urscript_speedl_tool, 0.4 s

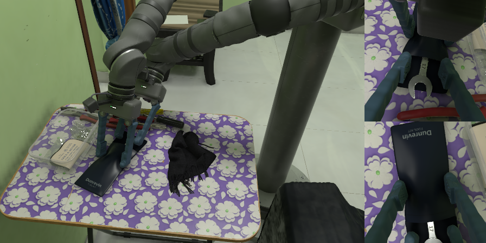R -173 609 541, -18 92 -35, -90 0 44, 59. L -140 605 608, -33 60 -73, -91 0 41, 44. Camera 630, 1 67 74, 100 -1 0

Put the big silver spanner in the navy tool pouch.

speedl(in_tool([0.000, 0.000, 0.000, 0.00, 0.00, 0.00]), a=5) # right
rq_move(134) # right
speedl(in_tool([-0.041, -0.003, -0.055, 0.07, -0.02, -0.04]), a=5) # left
rq_move(164) # left
